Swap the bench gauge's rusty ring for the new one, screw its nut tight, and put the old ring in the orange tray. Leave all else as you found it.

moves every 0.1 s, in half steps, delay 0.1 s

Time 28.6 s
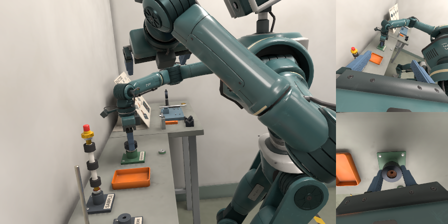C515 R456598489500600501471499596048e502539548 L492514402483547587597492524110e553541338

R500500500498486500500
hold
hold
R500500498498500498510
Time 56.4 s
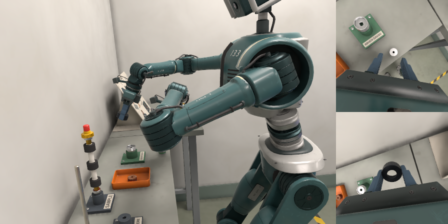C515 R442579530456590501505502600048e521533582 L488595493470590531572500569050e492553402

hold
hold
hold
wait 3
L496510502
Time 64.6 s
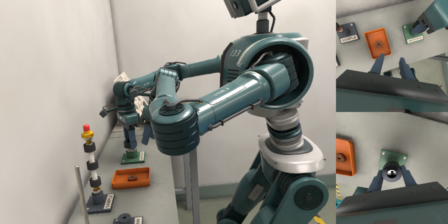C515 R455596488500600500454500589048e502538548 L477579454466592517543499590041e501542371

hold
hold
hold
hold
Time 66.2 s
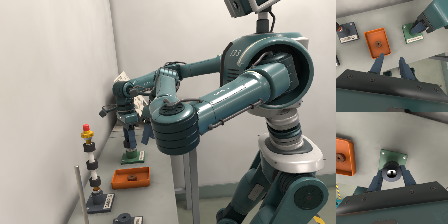C515 R455596488500600500454500589048e502538548 L477579454466592517543499590041e501542371

R500506506
R502504504
R504504502
R500504502
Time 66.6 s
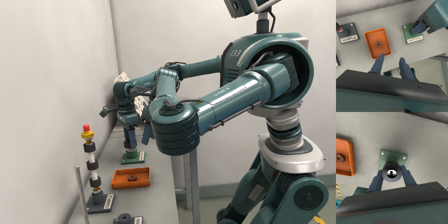C515 R456597489500600499454501589048e502539549 L477579454466592517543499590041e501542371

R498502502
R498502504
R498504502
R498504502500500502500 L500500500
R498506502
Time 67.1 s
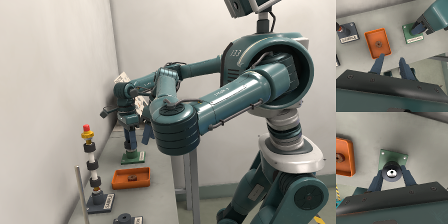C515 R456597489499600500453499589048e502539549 L477579454466592517543499590041e501542371

R498506502500500502500
hold
R498504500500500502500
hold
R498504502
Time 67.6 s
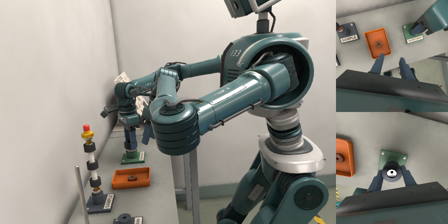C515 R456597489498600500453499588048e502539549 L477579454466592517543499590041e501542371

hold
R500504500
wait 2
R498504500
R498504498
R496504498
R496504500
R496504502
R494504502
R496504502
R496504504
hold
R498504504
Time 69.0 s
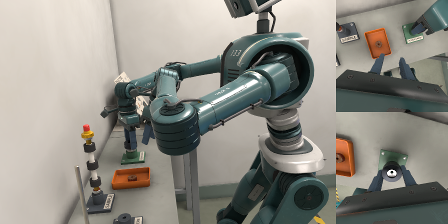C515 R456597489498600500453499588048e502539549 L477579454466592517543499590041e501542371

R500504504
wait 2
R502504502
hold
R502506500
R502506498
hold
R500504496
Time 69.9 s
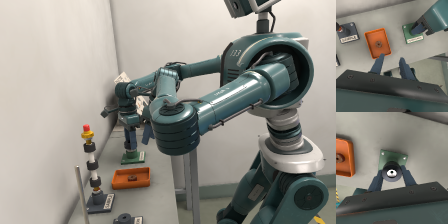C515 R456597489497600500454499589048e503539549 L477579455466592517543499590041e501542371

hold
R498504494
R496504494
R494504496
R498500500500500500500
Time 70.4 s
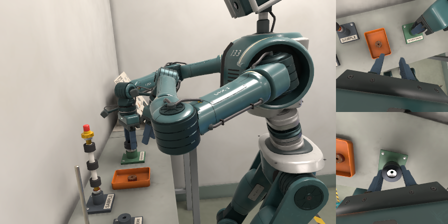C515 R456597489498600501454498589048e502539549 L478579455466592517543500590041e501542371

hold
hold
R498500498
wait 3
R498502498
hold
hold
R498504498500522500500
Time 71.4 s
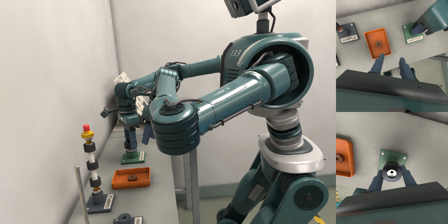C515 R456597489498600501454498589048e502539549 L477579454466592517543499590041e501542371

R498504498500548500500
R498504500500572498500
R498504500500592498500
R498504500502600498500
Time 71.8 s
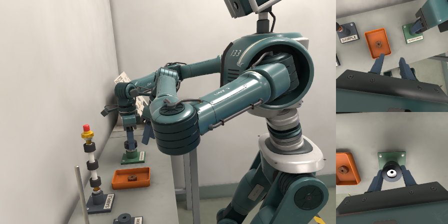C515 R456597488498600501485499599048e502539549 L477579454466592517543499590041e501542371

R498504500502604498500
R498504502502604496500
R500504502502604496500
R500504502502604496500
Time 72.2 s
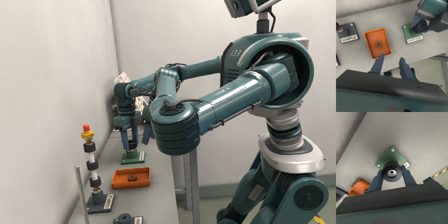C515 R456597488499600502558499581048e502540548 L477579454466592517543499590041e501542371

R500504504502604496500
R500504504502604496500
R502504504502602494500
R502504504502602494500
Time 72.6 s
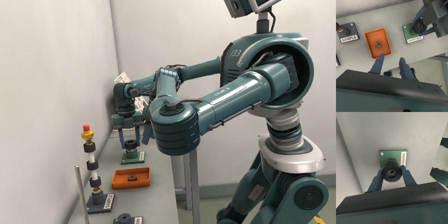C515 R455597488499600501599501516048e503542547 L477579454466592517543499590041e501542371

R502502504500604492500
R502502504500604492500e502518494
R504502502500604492500
R504502502498604492500
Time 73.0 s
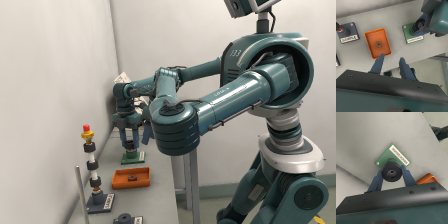C515 R455597488500600501581501442048e503544547 L477579454466592517543499590041e501542371

R504502502498604494500
R504502502496602494500
R504502502496602494500
R504502500498604496500
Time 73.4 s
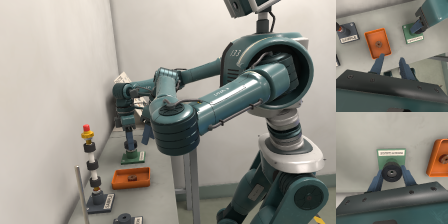C515 R455597488500600500517500401048e504546547 L477579454466592517543499590041e501542371

R502502500498602498500
R502502500498602498500
R502502500498604498500
R502502500498604498500
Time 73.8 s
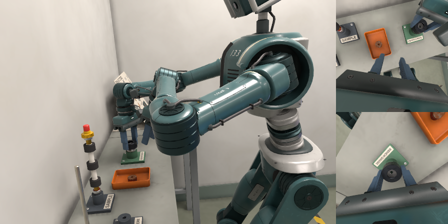C515 R455597488500600499442499419048e504549547 L477579454466592517543499590041e501542371

R500502500498598498500
R500502500500588498500
R500502500500570498500
R500502500500540500500
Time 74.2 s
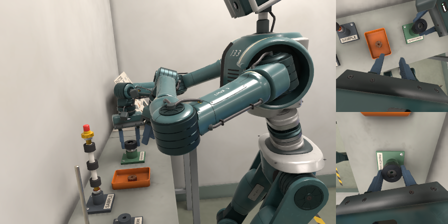C515 R455597488499600498402499480048e505552547 L477579454466592517543499590041e501542371

hold
hold
hold
R498502500500500500510
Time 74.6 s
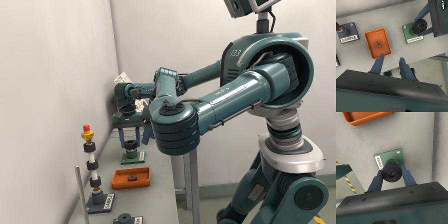C515 R456598488498600498400498497048e505552547 L477579454466592517543499590041e501542371

hold
hold
hold
R502500498500482500500
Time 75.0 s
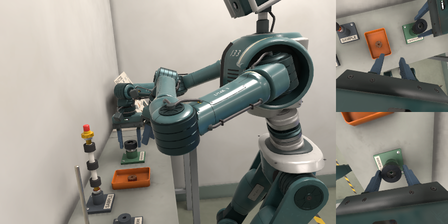C515 R455598488499600498400498497058e505552547 L477579454466592517543499590041e501542371

R502500498500454500500
R500498500500426502500
R500498500498406502500
R500500500498396502500
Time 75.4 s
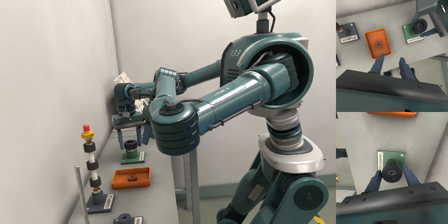C515 R456598488500600498415498447058e505550547 L477579454466592517543499590041e501542371

R500500500500394502500
R500500500500392502500
R502500500498392502500
R502500500498392502500
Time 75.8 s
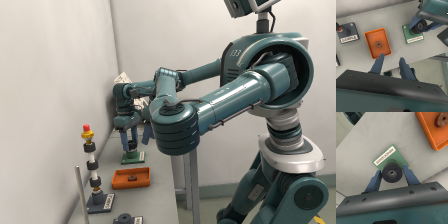C515 R456598488501600498471499404058e504548547 L477579454466592517543499590041e501542371

R500500500498392502500
R500500500498392502500
R500500500500392502500
R500500500500392502500
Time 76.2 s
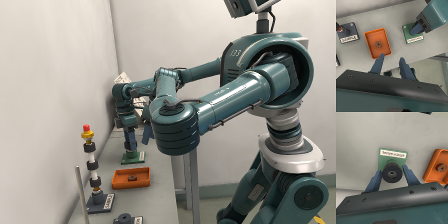C515 R456598488502600500551498414058e503545547 L477579454466592517543499590041e501542371

R500500500498392502500
R500500500498392502500
R500500500498394502500
R500500500498392502500
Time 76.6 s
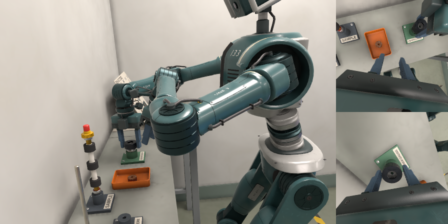C515 R456598488502600502598499480058e503543547 L477579454466592517543499590041e501542371

R500500500498392502500
R500500500500394502500
R500500500500392502500
R500500500498392502500
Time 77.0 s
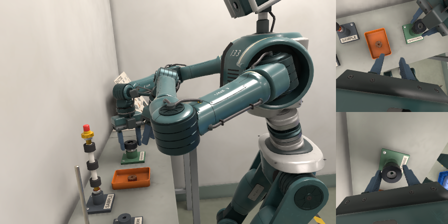C515 R456598488500600503581498558058e502541547 L477579454466592517543499590041e501542371

R500500500498392502500
R500500500498392502500
R498500500500394502500
R498500500500400502500
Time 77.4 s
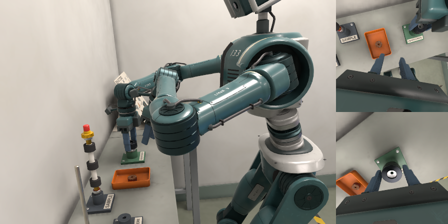C515 R455598488498600502511499599058e502539548 L477579454466592517543499590041e501542371

R500500500498416502500
R500500500498442500500
R500500500500474500500
hold
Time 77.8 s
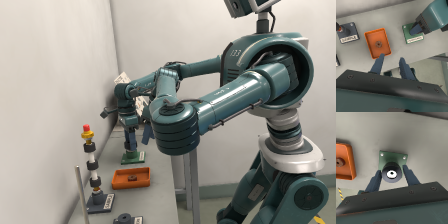C515 R455598488498600500458499591058e502538549 L477579454466592517543499590041e501542371

hold
R500500500500500500460
R500500500500500500460
R500500500500500500460
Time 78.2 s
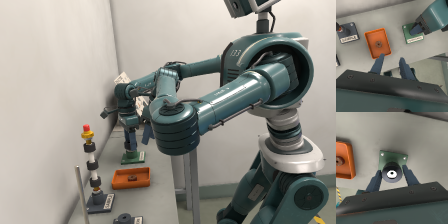C515 R455598488498600501457499590052e502538549 L477579454466592517543499590041e501542371

R500500500500500500460
R500500500500500500490
R500500500500500500490
R500500500500518500490
R500500500500546498500e500512496
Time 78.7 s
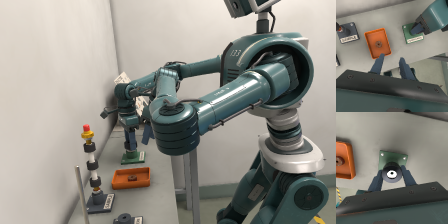C515 R455598488498600501459498591048e502538549 L477579454466592517543499590041e501542371

R500500500502574498500
R500500500502596498500
R500500500502606498500
R500500500502608498500
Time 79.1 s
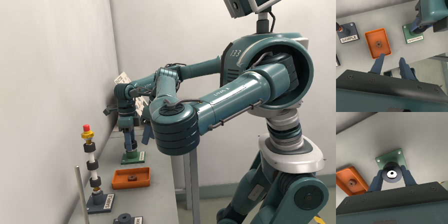C515 R455598488498600502519499598048e502540548 L477579454466592517543499590041e501542371

R502500502502608496500
R502500502502608496500
R502500502502608496500
R502500502502610496500
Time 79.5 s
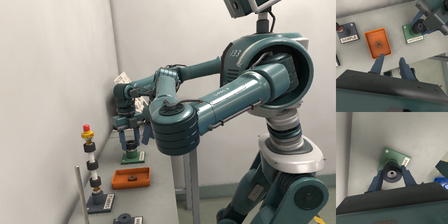C515 R455598488499600502585500552048e503541548 L477579454466592517543499590041e501542371

R502500502502610494500
R502500502502610494500
R502500502500608492500
R502500502500610492500
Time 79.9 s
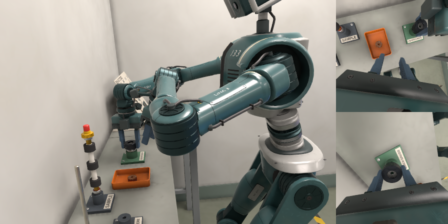C515 R455598488500600501596501471048e503543547 L477579454466592517543499590041e501542371

R502500500500610492500
R502500500498610494500
R502500500498608494500
R502500500496608494500e506522500
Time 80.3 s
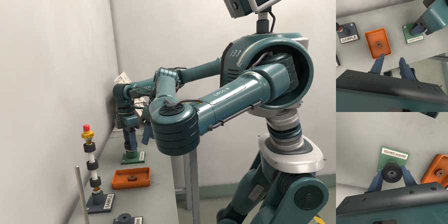C515 R455598488500600501542501409048e503545547 L477579454466592517543499590041e501542371

R502500500496608496500
R502500500496610498500
R500500500496610498500
R500500500496608498500
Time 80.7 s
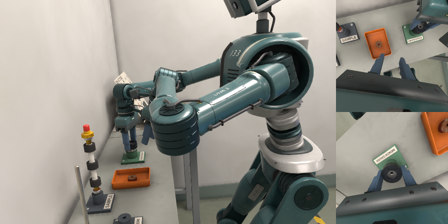C515 R455598488500600499461500408048e504548547 L477579454466592517543499590041e501542371

R500500500498608498500
R500500502498608498500
R500500502500602498500
R500500502500586498500
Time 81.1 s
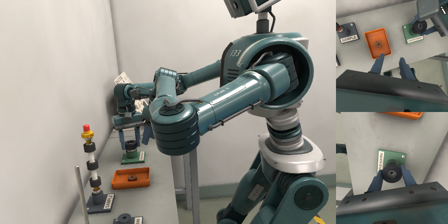C515 R456598488499600498406498466048e505551547 L477579454466592517543499590041e501542371

R500500502500558498500
R500500502500526500500
hold
hold
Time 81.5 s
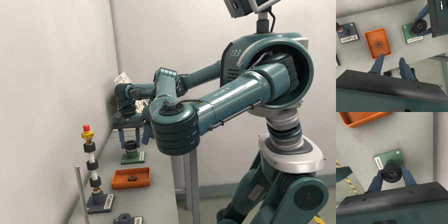C515 R456598488498600498400498501048e506553547 L477579454466592517543499590041e501542371

R498500502502500500510
hold
R500500502500500500500
hold
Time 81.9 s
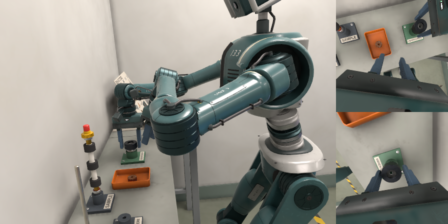C515 R455598488498600499400498502058e506553547 L477579454466592517543499590041e501542371

R500500498500494500500
R500500498500468500500
R500500498500438500500
R500500500500414502500
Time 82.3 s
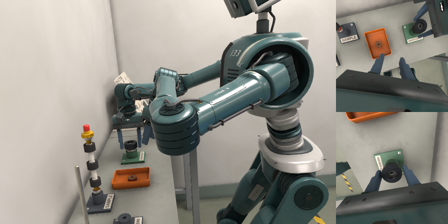C515 R456598488499600498401499485058e506553547 L477579454466592517543499590041e501542371

R500498498498400502500
R502500500498392502500
R500500500498392502500
R500500500500392502500
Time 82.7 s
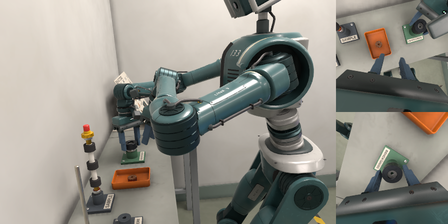C515 R456598488501600497448498414058e504549548 L477579454466592517543499590041e501542371

R500500500500390502500
R502500498498390502500
R502500500498392502500
R500500500498392502500
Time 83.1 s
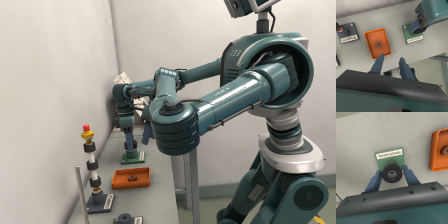C515 R456598488502600499529498404058e503546547 L477579454466592517543499590041e501542371

R498500500498392502500
R500500500500390502500
R502500500500390502500
R500500500498392502500
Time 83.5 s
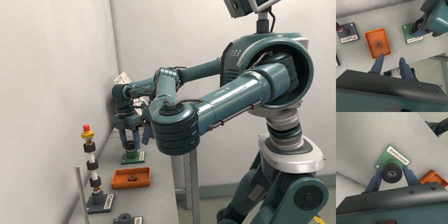C515 R456598488502600501586499448058e503544547 L477579454466592517543499590041e501542371

R498500500498392502500
R500500500498392502500
R500500500498390502500
R500500500498392502500
